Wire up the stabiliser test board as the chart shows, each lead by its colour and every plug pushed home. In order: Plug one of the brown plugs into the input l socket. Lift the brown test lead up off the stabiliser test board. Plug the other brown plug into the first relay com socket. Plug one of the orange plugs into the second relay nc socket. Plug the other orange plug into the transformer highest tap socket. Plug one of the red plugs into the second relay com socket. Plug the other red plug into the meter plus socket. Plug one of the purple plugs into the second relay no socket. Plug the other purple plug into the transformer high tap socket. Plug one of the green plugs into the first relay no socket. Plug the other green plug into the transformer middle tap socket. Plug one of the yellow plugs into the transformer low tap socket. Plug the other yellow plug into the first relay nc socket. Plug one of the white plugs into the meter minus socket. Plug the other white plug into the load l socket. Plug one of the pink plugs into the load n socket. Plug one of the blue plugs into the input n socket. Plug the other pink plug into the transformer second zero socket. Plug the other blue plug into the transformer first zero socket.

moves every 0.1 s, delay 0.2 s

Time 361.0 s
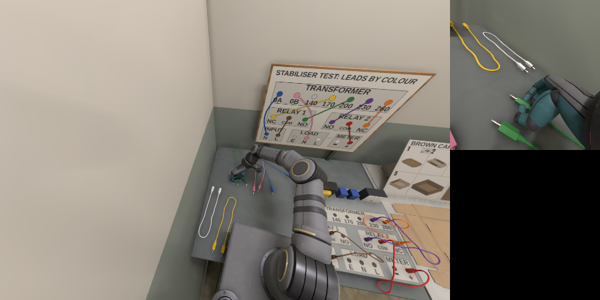C550 R518692354502594466400499492002t515527590i516547590m506536559e568605314

Rt501509496i502492496
Rt501510496i502491496m500500497
Rt501511495i502490494
Rm500501498
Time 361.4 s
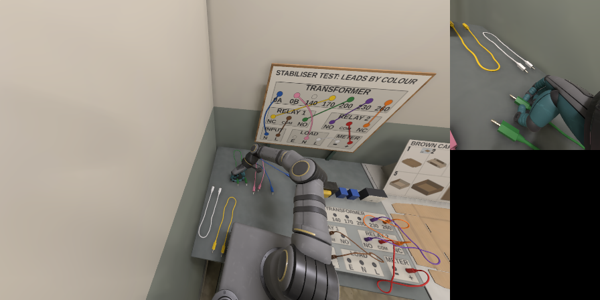C550 R518691354502594466400499492002t515527590i516547591m506536556e568605314

Rt502512495i501488494
Ri502489494
R501499500
R501488500
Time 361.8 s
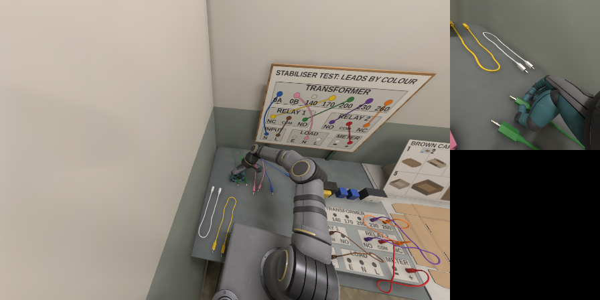C550 R518691354502594466400499492002t514527590i516547591m506537553e568605314

R501473498
R502458496499502500500t501509496i501491496m500501499
R503448495497503500500t501507496i500493496
R504439493494506500500t501509496i500492495
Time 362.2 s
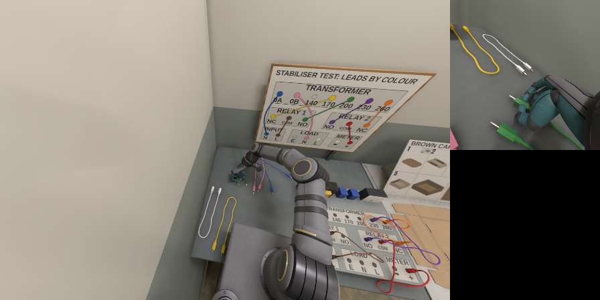C550 R519687353502594466400499492001t515528590i517547592m506537553e569602314

R504432492492508500500t502510495i501491494
R505429491490511500500t502511495i503490494
R505429490489512501500t502512494i502488493
R506430490488513501500
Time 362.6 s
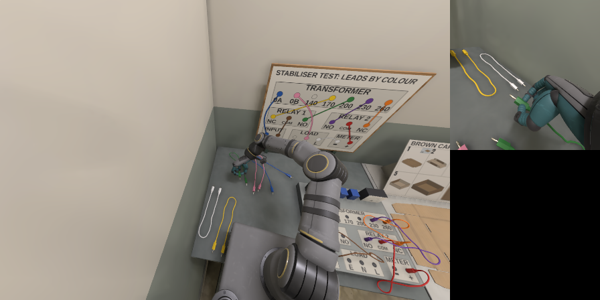C550 R520666351500592461400499499002t515528590i517547592m506538552e572588309

R506431490488514502500
R506430489488514503500
R507429489487515503500
R507429488487514504500
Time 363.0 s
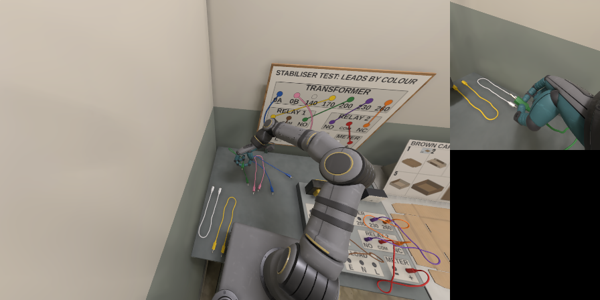C550 R521641347492586450401500515002t516528590i515546592m506538552e574574300

R507430488488514504500
R507431488489513505500
R507431488489512504500
R507437488491510504500
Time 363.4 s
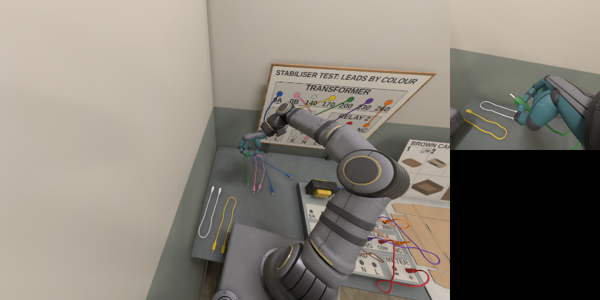C550 R523615343479578441406499533002t516528590i515546592m506538552e574564290

R506444489493508504500
R505454491494507504500
R504463493495505503500
R503476496
